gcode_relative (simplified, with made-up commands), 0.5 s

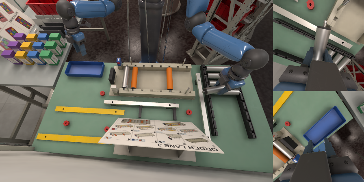R 365 -320 186, 19 -7 -98, -34 -94 0, 40. L 402 474 126, 3 -2 -100, -90 -44 -2, 35. Base. Camera 785 171 730, -40 -17 -90, -26 96 -6

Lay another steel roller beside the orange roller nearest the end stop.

T2 G91 G1 X-8.6 Y-146.9 Z23.6 A-1.5 B0.1 C26.2 S25.0
